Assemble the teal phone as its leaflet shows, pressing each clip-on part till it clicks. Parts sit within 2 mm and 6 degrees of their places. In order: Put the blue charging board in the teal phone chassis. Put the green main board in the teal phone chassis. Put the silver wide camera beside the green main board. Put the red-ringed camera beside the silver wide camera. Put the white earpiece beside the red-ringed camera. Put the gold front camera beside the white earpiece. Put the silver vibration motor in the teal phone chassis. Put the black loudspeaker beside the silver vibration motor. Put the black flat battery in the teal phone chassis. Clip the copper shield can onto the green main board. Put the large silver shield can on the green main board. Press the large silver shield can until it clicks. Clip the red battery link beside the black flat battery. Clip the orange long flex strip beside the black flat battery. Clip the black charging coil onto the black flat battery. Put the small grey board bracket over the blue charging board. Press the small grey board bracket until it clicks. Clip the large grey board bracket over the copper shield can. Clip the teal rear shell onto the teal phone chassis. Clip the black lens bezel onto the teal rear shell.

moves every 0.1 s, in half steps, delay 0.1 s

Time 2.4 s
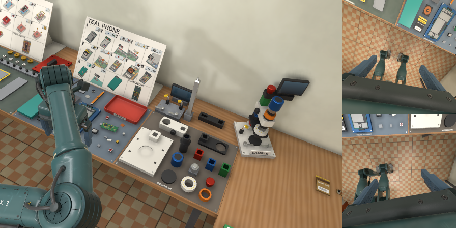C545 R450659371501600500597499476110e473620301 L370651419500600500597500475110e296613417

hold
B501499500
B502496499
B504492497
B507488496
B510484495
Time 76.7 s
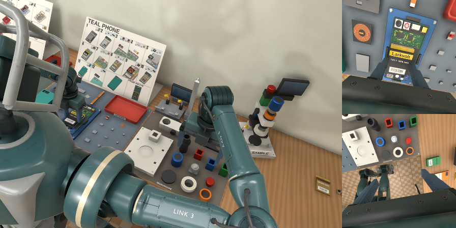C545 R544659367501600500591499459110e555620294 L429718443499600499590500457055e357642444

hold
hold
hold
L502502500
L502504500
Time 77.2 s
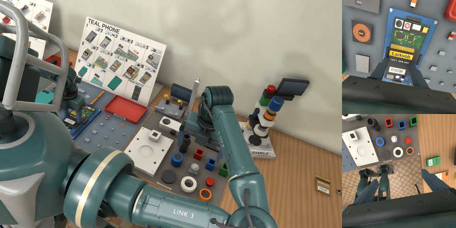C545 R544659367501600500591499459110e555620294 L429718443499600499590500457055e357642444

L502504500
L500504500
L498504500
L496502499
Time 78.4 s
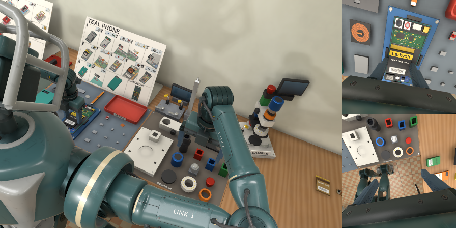C545 R544659367501600500591499459110e555620294 L429720443500600500590500457056e357643444

hold
hold
hold
hold
L500490500
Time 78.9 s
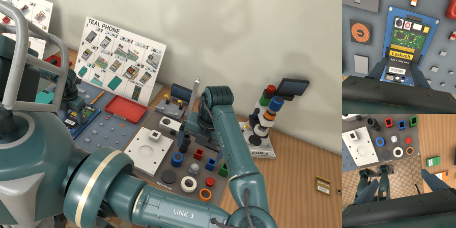C545 R544659367501600500591499459110e555620294 L429720443500600500590500457061e357643444

L504482499500498500500
L516480500500488500500
L531484501500478500462
L549492503500464500500
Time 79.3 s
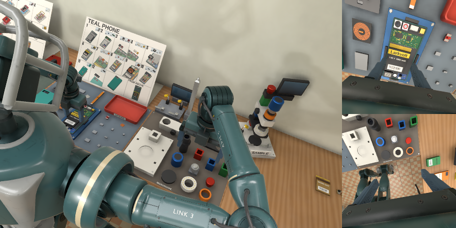C545 R544659367501600500591499459110e555620294 L432716443500600500594500465059e360642445

L565498502500450500500
L579500502500438500500e577504515
L587500503500432500500e587502511
L591500502502430500500e586506505
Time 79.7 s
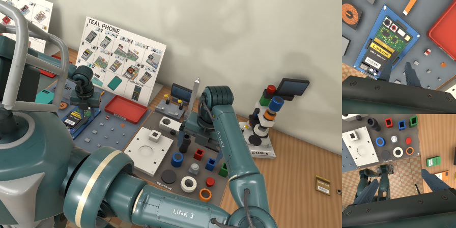C545 R544659367501600500591499459110e555620294 L449715444499600499600501509023e376642448

L593500502502430500500e591506500
L591500502500430498500
L587500503500430498500
L575500503502440500500
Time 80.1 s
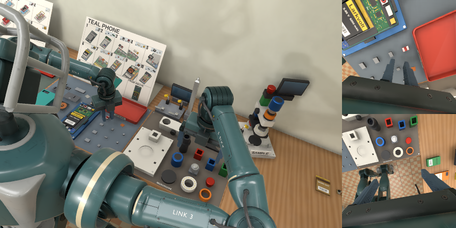C545 R544659367501600500591499459110e555620294 L470715444500600500580501560023e396644447

L561506501502452500500
L545510501500468498500
L527512502500480498500
L512508500500490500500
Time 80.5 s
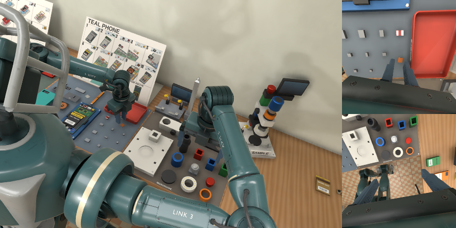C545 R544659367501600500591499459110e555620294 L480717444500600500561500579023e406646444

hold
hold
hold
hold
L500516502
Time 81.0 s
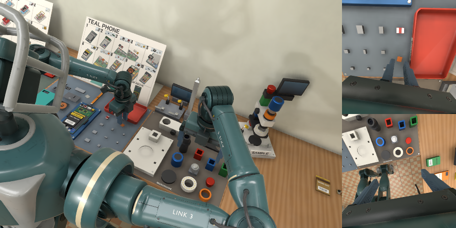C545 R544659367501600500591499459110e555620294 L480718444499600500560501580023e407647444

L500534502
L500532500
L500520500
L500510500
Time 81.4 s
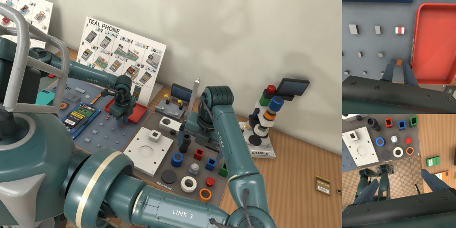C545 R544659367501600500591499459110e555620294 L480724445499600500560501580023e408650443

L500506500
L500504500
hold
hold
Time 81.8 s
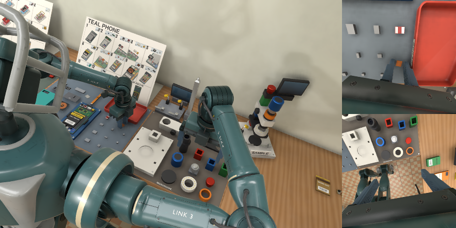C545 R544659367501600500591499459110e555620294 L480725445499600500560500580023e408650443

hold
hold
L500500500500500500485
hold
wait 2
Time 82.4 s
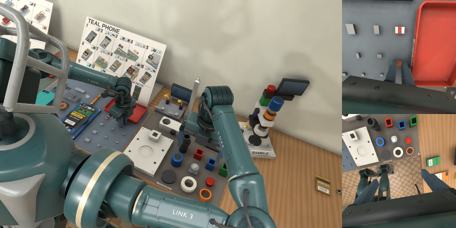C545 R544659367501600500591499459110e555620294 L480725445499600500560500580013e408650443

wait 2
L500490500
L498478500
L488468504500510500500
L477464508500524500500
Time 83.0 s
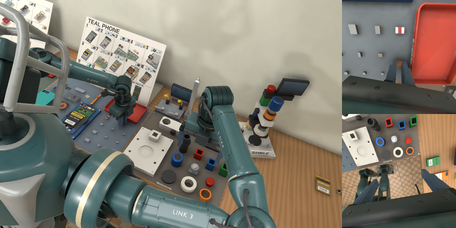C545 R544659367501600500591499459110e555620294 L480721445499600500561501579013e406648444

L459470512500538500500
L446478514500548500500
L436488518500560500500
L428498521500568500500
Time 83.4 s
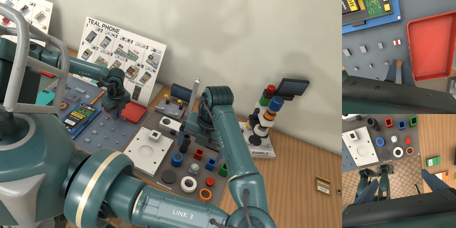C545 R544659367501600500591499459110e555620294 L470715448500600500583500556013e394645447

L424502522500570500500
L424500522500570500500
L424500522500572502500
L428500521498570502500
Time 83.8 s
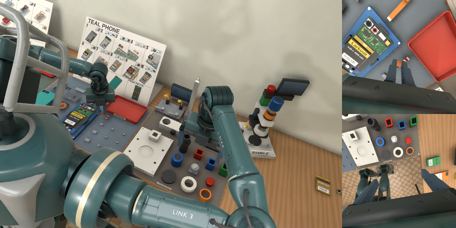C545 R544659367501600500591500459110e555620294 L454715452501600500600499506013e378644448

L438500517498560502500
L449502514500548500500
L463508510500534500500
L477514506500522502500
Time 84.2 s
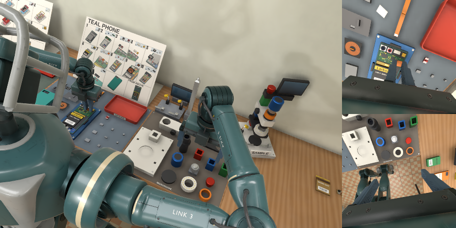C545 R544659367501600500591500459110e555620294 L441716456500600500593500464013e367644447

L490516503
L498514502
hold
hold
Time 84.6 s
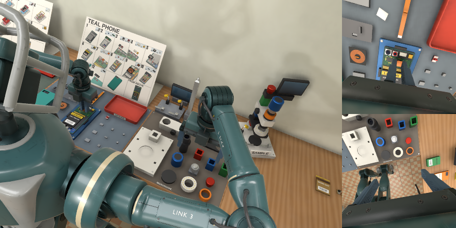C545 R544659367501600500591499459110e555620294 L439719457499600500591501458013e367645446

hold
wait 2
L500504500e504494501
L500508500
L500508500
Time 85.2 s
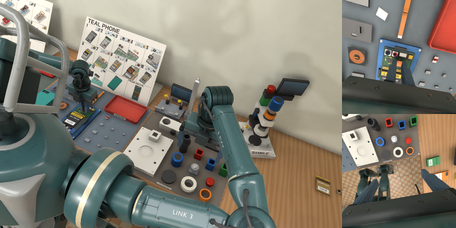C545 R544659367501600500591499459110e555620294 L439719457499600500591501458013e367644447

L500510500
L500512500
L500516500
L500520500
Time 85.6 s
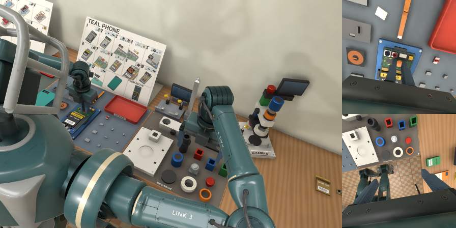C545 R544659367501600500591499459110e555620294 L439720457499600500591501458013e367645447

L500524500
hold
hold
hold
hold
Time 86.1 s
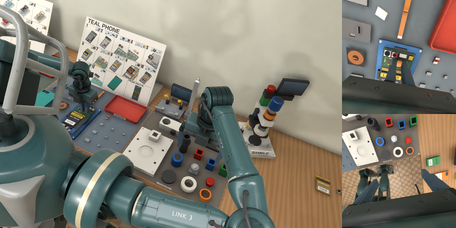C545 R544659367501600500591499459110e555620294 L439720457499600500591501458013e367645447

hold
L500514500
L500504500500502498510
L500502500500502498504
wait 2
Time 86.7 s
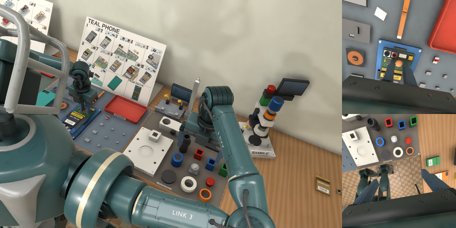C545 R544659367501600500591499459110e555620294 L439720457500600500590500457017e367645447

hold
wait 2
L500492498
L500482502
L498478514500504500500e498482498
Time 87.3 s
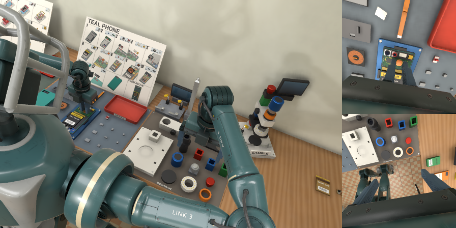C545 R544659367501600500591499459110e555620294 L439718457500600500590500457017e366644446

L496480527500508500511
L495490545500514500500
L491498560500520500500
L491500572500524500500
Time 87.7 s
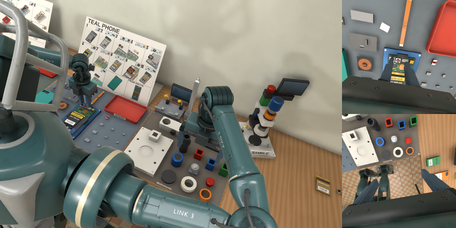C545 R544659367501600500591499459110e555620294 L437716466500600500585500448028e367642447

L490500578500526500500
L491502572500524500500
L493504558500518500500
L494508541502512500500
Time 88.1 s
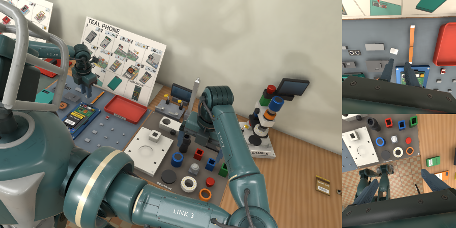C545 R544659367501600500591499459110e555620294 L436716482500600499575499434028e371644447

L498512525502508502500
L500508512
L499502504500502500500
L498500500
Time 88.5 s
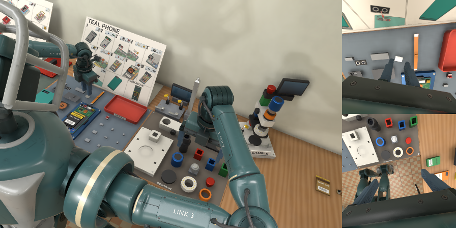C545 R544659367501600500591499459110e555620294 L435718485499600500572500431028e373645447

hold
hold
L500518500
L500534500
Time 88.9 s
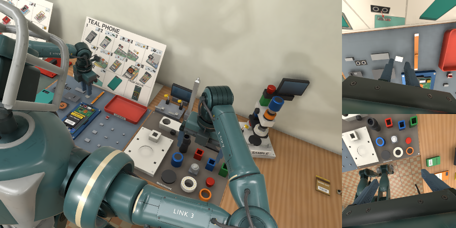C545 R544659367501600500591499459110e555620294 L435719485500600500572500431028e373645447

L500532500
L502520500
L502512500
hold
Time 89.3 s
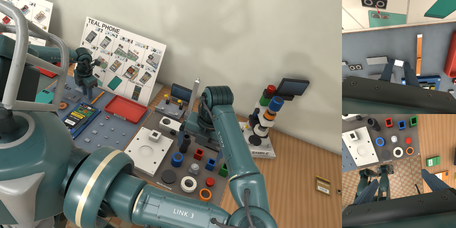C545 R544659367501600500591499459110e555620294 L435724485500600500572500431028e374648447

hold
L500502500
hold
L500500500
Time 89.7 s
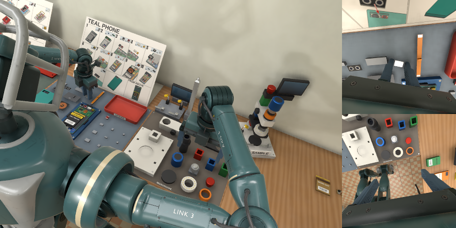C545 R544659367501600500591499459110e555620294 L435725485500600500572500431028e374648447

hold
hold
L500500500500500500489
hold
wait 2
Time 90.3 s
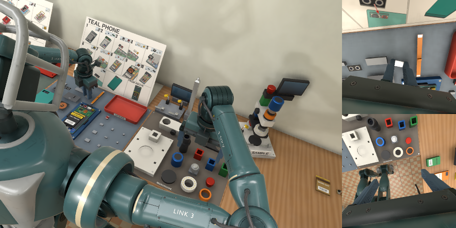C545 R544659367501600500591499459110e555620294 L435725485500600500572500431021e374648447

hold
L500500500500500500494
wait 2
L500490500
L499480496
L497468482500494500500
L497464464500486500500
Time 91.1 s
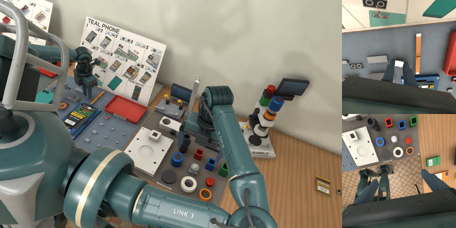C545 R544659367501600500591499459110e555620294 L435721483500600500574500432021e372646447

L497468440500478500500
L496480420500472500500
L494490418498470500500e467482495
L495498428498474500500
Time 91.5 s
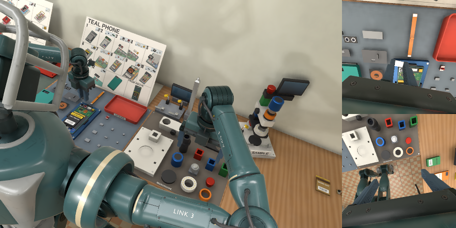C545 R544659367501600500591499459110e555620294 L434716468500600500585500448021e364642446

L496506446498480500500
L497514464500486500500
L499518482
L501514496
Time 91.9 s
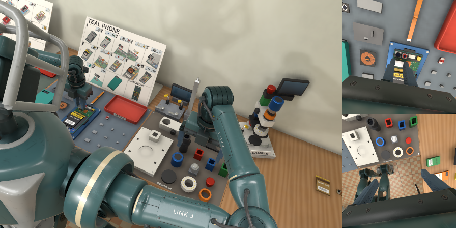C545 R544659367501600500591499459110e555620294 L433718459500600500591501458021e362642445

L500508500
hold
hold
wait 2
L500504502
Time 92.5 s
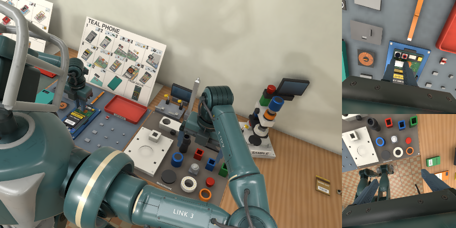C545 R544659367501600500591499459110e555620294 L433719459500600500591500457021e362643445

L500506502
hold
L500502500
hold
hold
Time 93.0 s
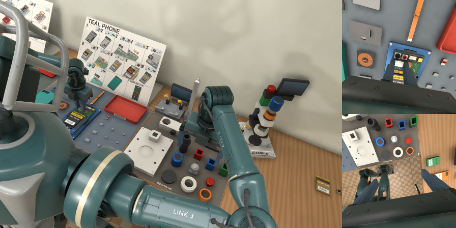C545 R544659367501600500591499459110e555620294 L433720459500600500590500457021e362643445

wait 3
L500500500500500500510
L500500500500500500504
hold
hold
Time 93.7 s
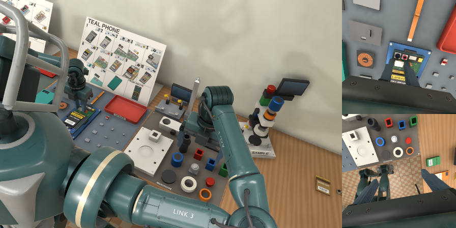C545 R544659367501600500591499459110e555620294 L433720459500600500590500457025e362643445

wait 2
L500494500
L500488500
hold
L500500500
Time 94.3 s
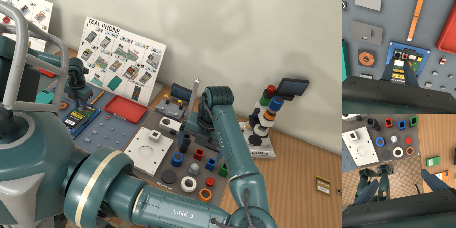C545 R544659367501600500591499459110e555620294 L433718459500600500591500457025e362643445

L500502500500500500475
L500502500
hold
hold
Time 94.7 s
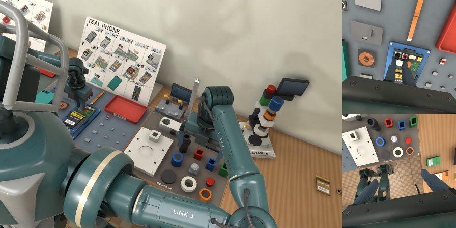C545 R544659367501600500591499459110e555620294 L433719459500600500591500457006e362643445

hold
hold
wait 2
L500502498
L500506498
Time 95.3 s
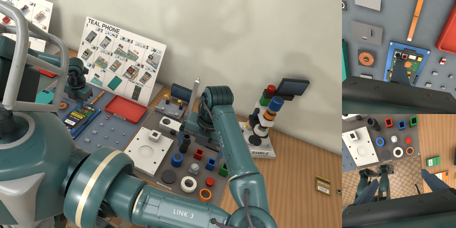C545 R544659367501600500591499459110e555620294 L433719459500600500590500457000e362643445

L500510500
L500510502
L500512500
L500516500
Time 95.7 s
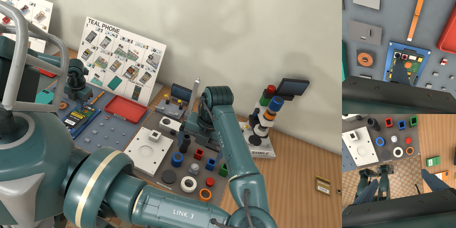C545 R544659367501600500591499459110e555620294 L433720459500600500591500458000e362644445

L500518500
L500522500
L500524500
hold
hold
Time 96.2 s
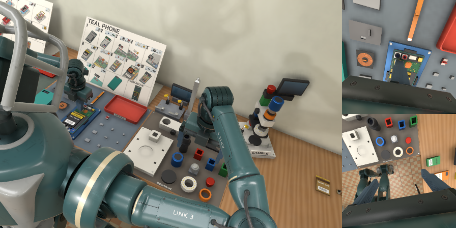C545 R544659367501600500591499459110e555620294 L433720459500600501591501458000e362644445

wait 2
L500510500
L500498500
L500486500
L502478500
